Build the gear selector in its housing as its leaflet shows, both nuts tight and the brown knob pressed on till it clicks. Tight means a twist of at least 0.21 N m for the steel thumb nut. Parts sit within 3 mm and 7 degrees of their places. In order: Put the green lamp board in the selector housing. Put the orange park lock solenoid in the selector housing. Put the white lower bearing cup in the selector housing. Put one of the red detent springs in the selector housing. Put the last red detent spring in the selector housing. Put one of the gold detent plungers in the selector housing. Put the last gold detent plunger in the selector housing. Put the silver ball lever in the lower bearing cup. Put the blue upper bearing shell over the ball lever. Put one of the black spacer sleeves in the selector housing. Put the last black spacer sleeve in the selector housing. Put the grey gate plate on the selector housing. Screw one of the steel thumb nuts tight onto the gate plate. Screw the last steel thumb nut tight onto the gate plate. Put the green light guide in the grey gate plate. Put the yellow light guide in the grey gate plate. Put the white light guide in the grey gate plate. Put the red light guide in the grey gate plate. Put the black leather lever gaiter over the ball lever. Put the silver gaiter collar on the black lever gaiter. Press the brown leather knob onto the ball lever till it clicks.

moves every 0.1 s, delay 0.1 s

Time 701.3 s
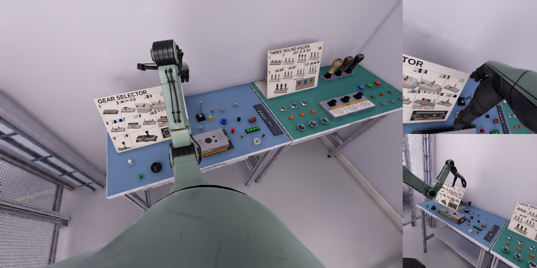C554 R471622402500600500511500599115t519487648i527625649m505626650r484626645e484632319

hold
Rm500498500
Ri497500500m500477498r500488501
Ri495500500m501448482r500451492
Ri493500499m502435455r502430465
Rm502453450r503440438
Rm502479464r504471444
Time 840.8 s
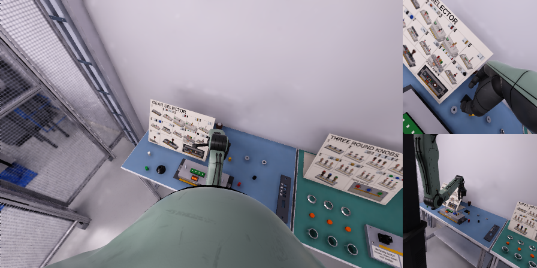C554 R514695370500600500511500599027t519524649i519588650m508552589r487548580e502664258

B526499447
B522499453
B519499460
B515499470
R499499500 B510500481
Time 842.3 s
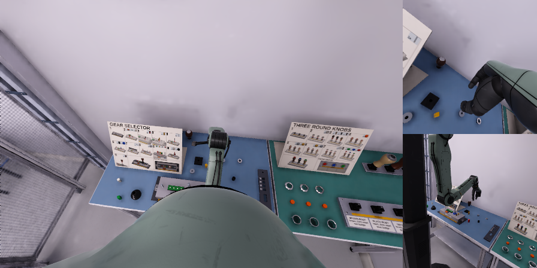C554 R513689370500600500511500599024t519526649i520586650m508552589r487548580e503664261

R494457513500483495500t500507499i501493499m500500498r500500498
R492465516500478493500t500499500i500499500m500500501r499500500
R490473517501476493500t500501500m500500501r500500501
R490479517502475493500t500498500r500500501
R491484516503475493500
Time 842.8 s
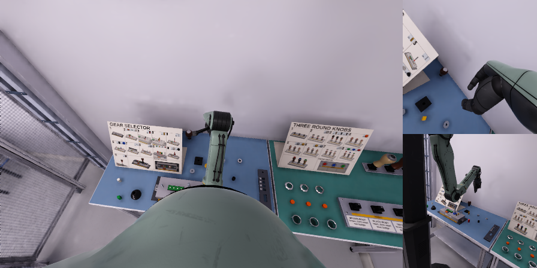C554 R510668376510599504478499598018t519530649i520581650m508552589r486548579e505660277

R491487517504475494500
R491489517505475494500
R491491517505476495500
R491492517506476496500
R491492517507475496500
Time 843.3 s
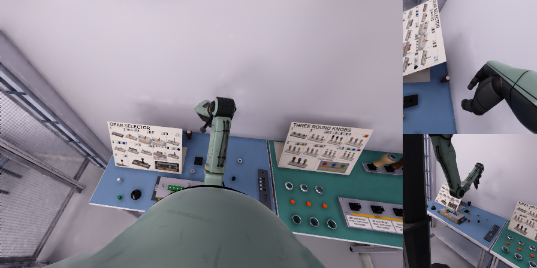C554 R505661387518597518435498576018t519530648i520582650m508552590r486548580e507656288

R491493517507475496500
R492494516507476497500
R492495517507476498500
R492495517507475498500
R493495517508475499500
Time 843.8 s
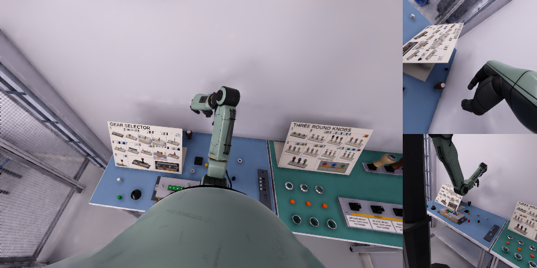C554 R500657397511592538407496537018t519530648i520582650m508552590r486548580e510650298

R494496517508476500500
R494496517508476500500
R494496517508475501500
R494496516507475502500
R495497515507477502500
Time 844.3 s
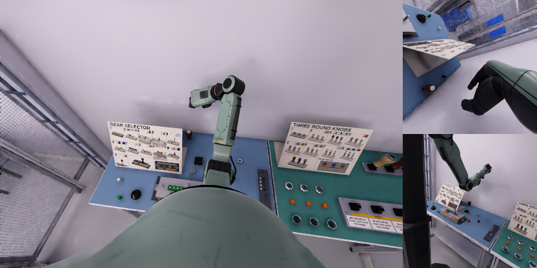C554 R495654407490585552401495489018t519530648i520582650m508552590r486548580e514642310

R496497514506480502500
R497498511505484502500
R497498508504488501500
R498498506502492501500
hold
